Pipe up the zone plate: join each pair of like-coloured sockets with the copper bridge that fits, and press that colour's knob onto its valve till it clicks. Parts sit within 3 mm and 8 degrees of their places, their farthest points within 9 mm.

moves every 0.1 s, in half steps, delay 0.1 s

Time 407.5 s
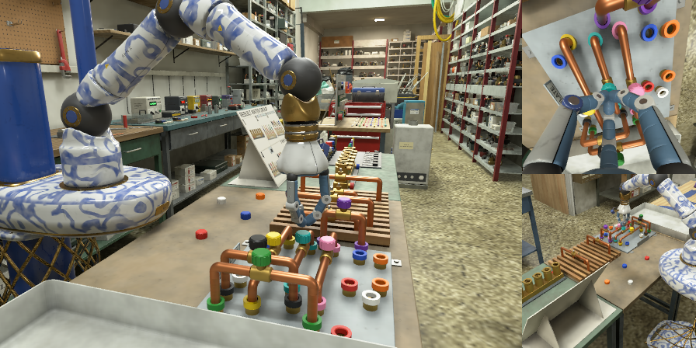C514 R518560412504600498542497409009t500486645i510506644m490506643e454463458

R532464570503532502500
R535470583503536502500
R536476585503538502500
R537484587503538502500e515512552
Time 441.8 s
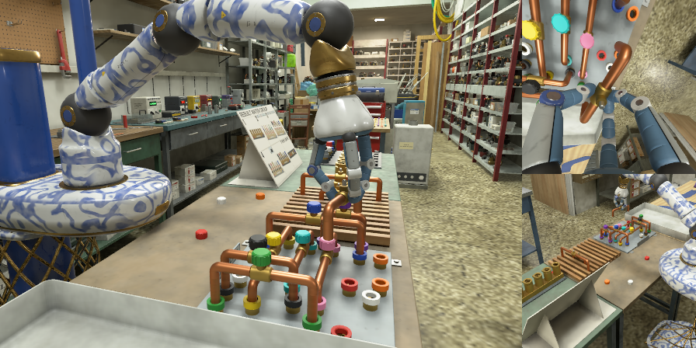C514 R533546382518598490586480454011t500470646i504502646m494502645e457478437

R498586457499476497500
R500578468498482499500
R501556481498490499500
R501532488498494499500
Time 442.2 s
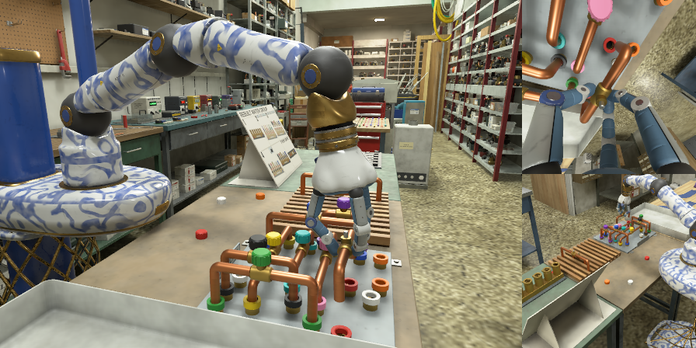C514 R532562374520598493592479467011t500470646i504502646m494502645e458486431

R498514496
hold
hold
hold
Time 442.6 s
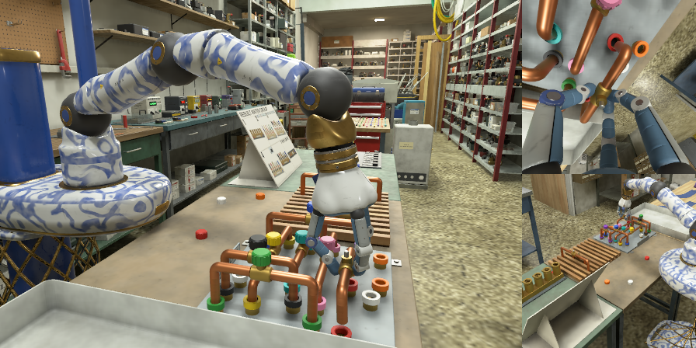C514 R532567373520598493593478470011t500470646i504502646m494502645e458488429

hold
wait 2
R500500500502498504500
R501504498503498507500
R503512499503498507500
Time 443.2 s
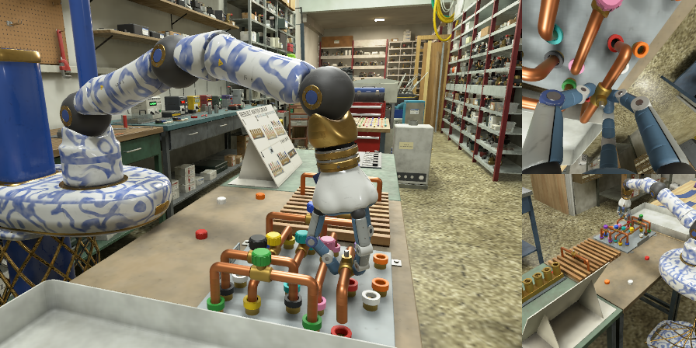C514 R532567373519598494593480470011t500470646i504502646m494502645e459490429

R502516501
R500516500501498503500
R500512500
R500510500
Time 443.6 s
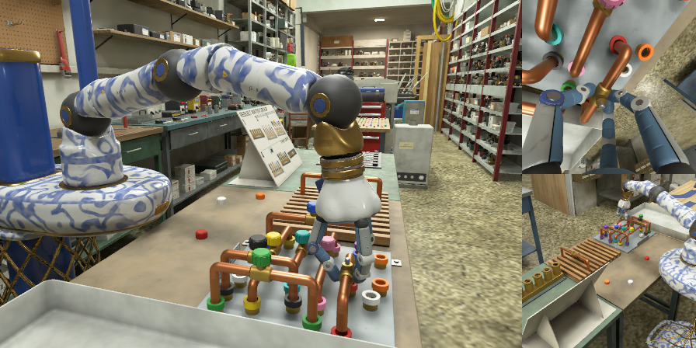C514 R533570373516599495594483471011t500470646i504502646m494502645e460496427

R500506500
hold
R500500500
hold
hold
